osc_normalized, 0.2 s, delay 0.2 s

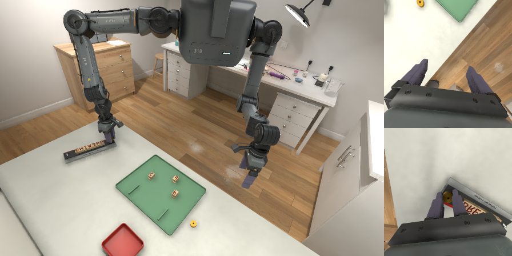R 184 -515 840, 0 0 -100, 96 -27 1, 24. L 520 124 977, 8 -12 -99, -98 19 -10, 94. Base. Camera 973 -172 1580, -77 10 -63, 5 99 10

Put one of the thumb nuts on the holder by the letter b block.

[0.000, 0.000, 0.000, 0.000, 0.000, 0.000, 0.55, 0.000, 0.000, 0.000, 0.000, 0.000, 0.000, -1.00, 0.000, 0.000, 0.000]
